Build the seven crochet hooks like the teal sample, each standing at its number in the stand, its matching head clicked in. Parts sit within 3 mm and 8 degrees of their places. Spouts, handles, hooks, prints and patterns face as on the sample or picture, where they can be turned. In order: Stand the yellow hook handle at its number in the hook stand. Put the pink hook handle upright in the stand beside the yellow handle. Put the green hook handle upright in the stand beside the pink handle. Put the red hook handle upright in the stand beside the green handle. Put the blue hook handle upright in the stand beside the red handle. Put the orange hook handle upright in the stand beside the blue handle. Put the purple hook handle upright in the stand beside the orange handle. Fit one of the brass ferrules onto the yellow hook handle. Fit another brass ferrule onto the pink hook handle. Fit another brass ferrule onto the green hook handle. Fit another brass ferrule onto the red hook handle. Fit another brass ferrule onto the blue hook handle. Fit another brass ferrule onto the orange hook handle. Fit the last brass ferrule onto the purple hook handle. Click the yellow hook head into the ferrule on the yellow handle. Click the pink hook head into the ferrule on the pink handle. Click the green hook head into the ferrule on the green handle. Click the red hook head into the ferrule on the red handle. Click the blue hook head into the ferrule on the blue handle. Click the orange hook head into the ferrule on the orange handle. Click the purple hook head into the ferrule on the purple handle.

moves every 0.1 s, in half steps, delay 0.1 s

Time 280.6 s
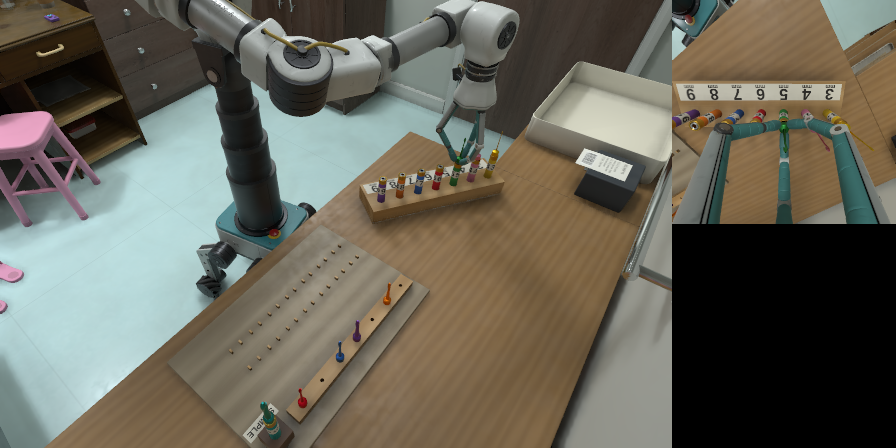C548 R569648440502600498597498478009t500489698i510505699m491506698e482579407

hold
Rm524484488
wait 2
R497506503t500509497i487492495m513492495
R497502503t500501500i500500501m501500500
R497500503t500499500i501500500m500501500
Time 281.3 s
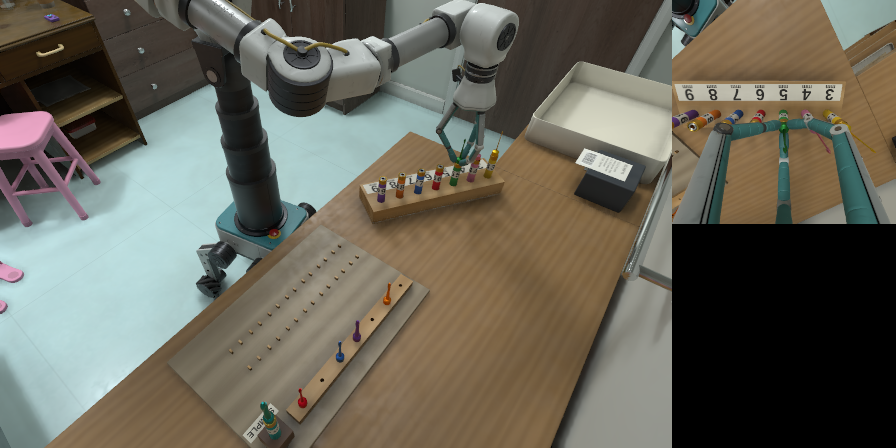C548 R569648440502600498597497478009t500489698i510505699m491505698e482579407

R498498501t500499500i501501500m499501500
Rt500498500i501500499m499501500
R499496503t500497500i502501500m498501500
Ri502501500
